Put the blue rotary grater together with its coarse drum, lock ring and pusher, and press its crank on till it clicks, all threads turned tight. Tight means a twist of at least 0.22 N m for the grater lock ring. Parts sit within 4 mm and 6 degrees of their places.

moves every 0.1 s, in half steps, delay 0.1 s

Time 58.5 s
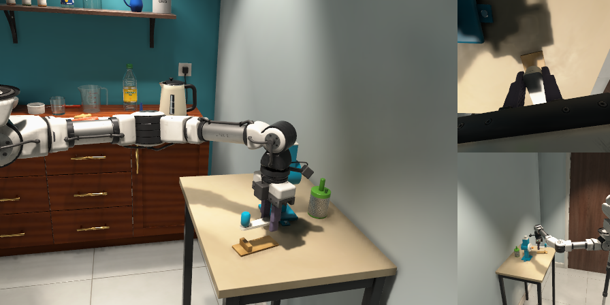C521 R537630465500600501550501413027e456582502

hold
R502500500502500494500
R504498502507502486500e491494515
R506496504512502473500
R505492508515502463500
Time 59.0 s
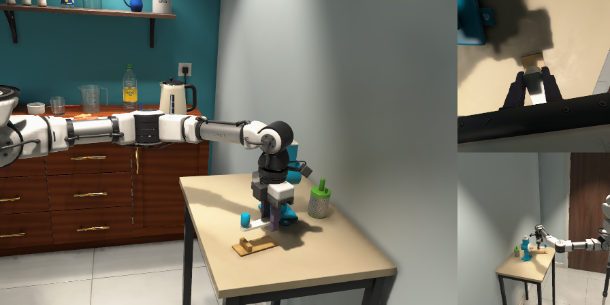C521 R538629465507600504549500413027e455582504

R501486512517502455500
R497484518519502453500e456494557
R492480524519504451500
R490476529519504451500
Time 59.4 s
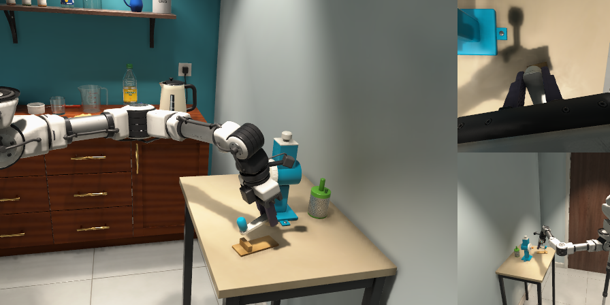C521 R537627469542589517546496412027e445581517

R484474533519504453500
R479476537519504453500
R477474541521504453500
R475472542521504451500
